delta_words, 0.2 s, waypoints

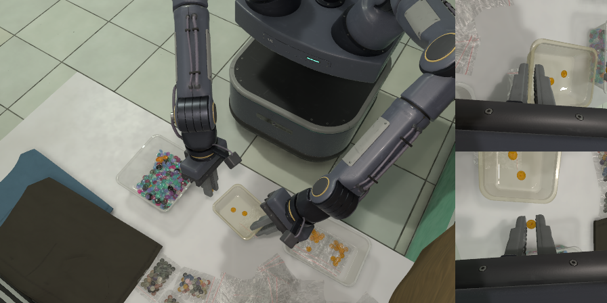R -48 854 408, 10 96 -25, -57 -16 -81, 11. L 60 878 318, -60 80 1, -63 -48 62, 7. Camera 968, -1 86 51, 100 1 0

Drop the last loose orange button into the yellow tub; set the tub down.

R right 30 up 20 near 20 tipnear 6 cw 1 close 2 L right 0 tipaway 0 close 2
